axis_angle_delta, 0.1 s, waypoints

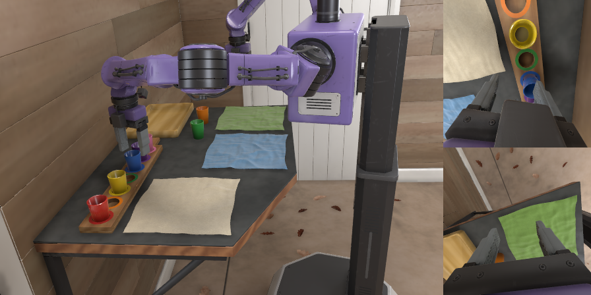R 427 -303 142, 0 0 -100, -100 -8 0, 70. L 519 345 107, 0 0 -100, 99 -16 0, 68. Base. Camera -89 1148 540, 36 -83 -42, -93 -36 -8

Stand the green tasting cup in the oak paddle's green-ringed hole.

right position: 0.0 0.0 0.0
left position: -0.6 -5.0 0.0; rotation: 0.00 0.00 -1.00 2.0
base: 0.0 0.0 0.0
